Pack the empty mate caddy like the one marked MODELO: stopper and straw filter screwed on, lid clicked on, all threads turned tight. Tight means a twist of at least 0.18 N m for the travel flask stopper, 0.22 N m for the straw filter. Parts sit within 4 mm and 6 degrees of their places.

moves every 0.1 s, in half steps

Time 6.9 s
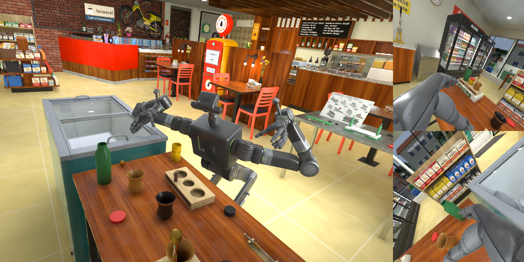C522 R441610526511538408404526499096t515488623i521606624m504606625r487607622l472604602e416623621 L584590477421548462469522592096t515512623i521394624m504394625r487393622l472396602e661636512

R501498502 L501498502
R501494502 L501496502
R501486504e501494497 L501488504e507490515
R501476504498500501500e503488497 L503478503498500501500e511478528
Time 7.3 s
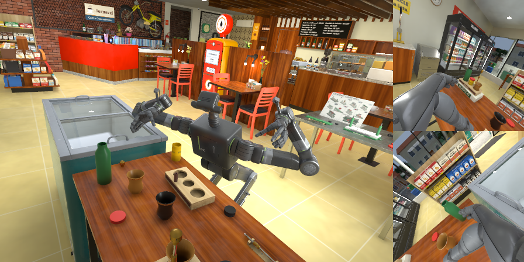C522 R442608526511538408404526499096t515488623i521606624m504606625r487607622l472604602e416622621 L585588477421548462469522592096t515512623i521394624m504394625r487393622l472396602e661635513

R501466504e507478502 L504468505e514466531
R503462503e508468506 L502462506e515456529
R503456503e510462505 L501454504e515448527
R501450502e508462498 L501448502e512442519
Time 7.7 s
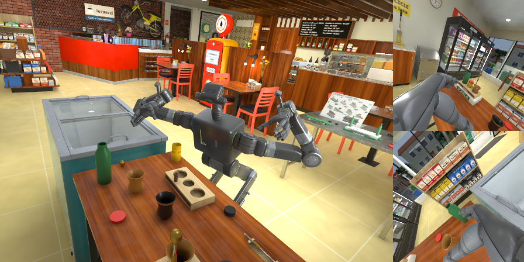C522 R442599527511537408403526499096t515488623i521606624m504606625r487607622l472604602e418616622 L585579478421548462469523592096t515512623i521394624m504394625r487393622l472396602e664626519

R498456501e508466499 L501456502e511452513
R498464501e508470506 L498464501e511460513
R500468500e508472506 L498468501e510464512
R500466500e508470506 L500466500e509462510
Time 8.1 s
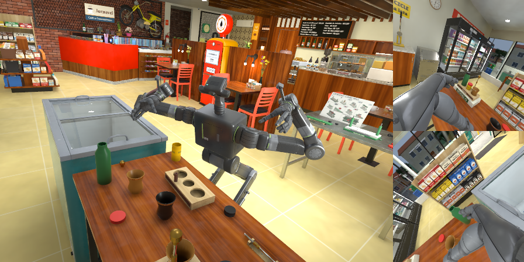C522 R442592527511537408403526499096t515488623i521606624m504606625r487607622l472604602e419609622 L586572479421548462469523592096t515512623i521394624m504394625r487393622l472396602e667616522

R500466500e508468506 L500466500e510460512
R498466501e509468508 L498466501e510458512
R498464501e509466508 L498464501e510456512
R498468501e509466508 L497466499e510460512
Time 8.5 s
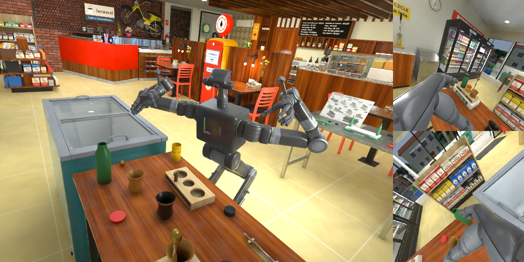C522 R442583527511537408403526499096t515488623i521606624m504606625r487607622l472604602e421602623 L586564479421548462469523592096t515512623i521394624m504394625r487393622l472396602e669607524

R499470498e509470508 L497468499e509462510
R497464499e508464506 L497462499e511454509
R497458499e508460506 L497456499e509448510
R497462499e508464506 L497462499500500500500e509454508
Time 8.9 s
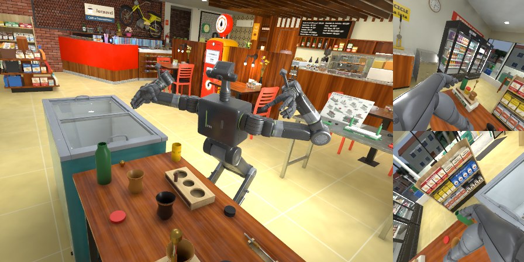C522 R442575527511537408403526499096t515488623i521606624m504606625r487607622l472604602e423594625 L586556479421548462469523592096t515512623i521394624m504394625r487393622l472396602e671597526

R497462499e508462506 L497460499e509454508
R497458499e508460504 L497456497e508448506
R497456499e508458504 L497454497e506444506
R497460497e508460504 L497458497e507448508
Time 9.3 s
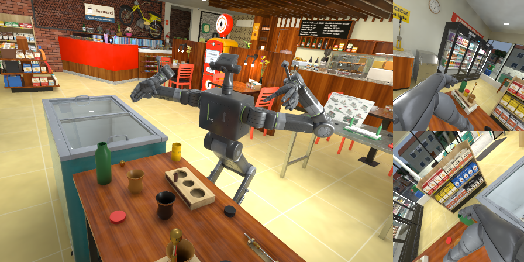C522 R442568527511537408403526499096t515488623i521606624m504606625r487607622l472604602e425585626 L586548478421548462469523592096t515512623i521394624m504394625r487393622l472396602e672586528

R497460497e508460504 L496458499e507448508
R497456497e507458502 L496456499e506446506
R496458499e506458505 L497456497e507446508
R496458499e506458505 L497456497e505446509
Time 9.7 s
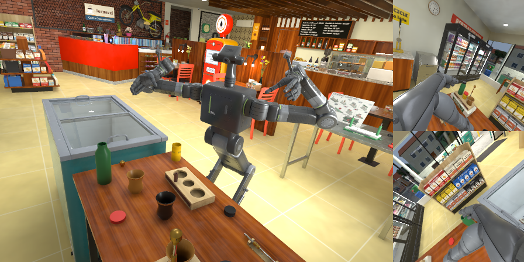C522 R442558527511537408403526499096t515488623i521606624m504606625r487607622l472604602e426576626 L585539478421548462469523592096t515512623i521394624m504394625r487393622l472396602e674574529

R495458497e504458501 L497456497e504446507
R497456497e504458499 L497454497e504446507
R497456497e504458499 L497452497502500499500e504444507
R497462497502500499500e504462499 L495460497e504450507
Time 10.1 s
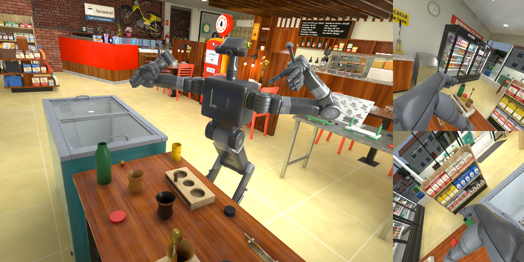C522 R442548526511537408403526499096t515488623i521606624m504606625r487607622l472604602e427567627 L585528478421548462469522592096t515512623i521394624m504394625r487393622l472396602e675563531

R497464497e504464499 L495462497e505452509
R497464497e503464501 L497464497e505452515
R497472499e503470503 L497470497e506458519
R497480499e501480502 L497478499e503468516
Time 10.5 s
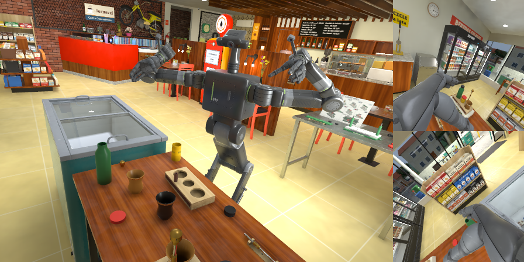C522 R442541526511538408403526499096t515488623i521606624m504606625r487607622l472604602e428560627 L585521478421548462469522592096t515512623i521394624m504394625r487393622l472396602e676553534

R496488499e499492498 L497488499e502482512
Le500492506
R497498499 L497496499
hold
hold
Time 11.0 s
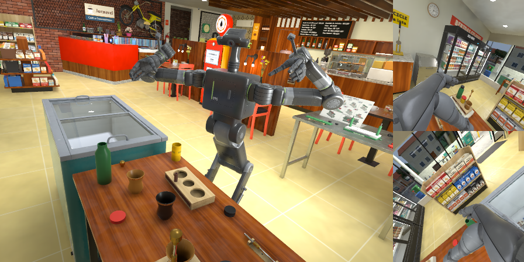C522 R442541526511538408403526499096t515488623i521606624m504606625r487607622l472604602e428559627 L585520478421548462469522592096t515512623i521394624m504394625r487393622l472396602e676550535

hold
R509512495504506486500t500504501i500496501m500496500r500496500l500497502
R520528491509512470500m500495500r500495500
R529540487513516460500t500504501i500495501m500495500r500495500l500497502
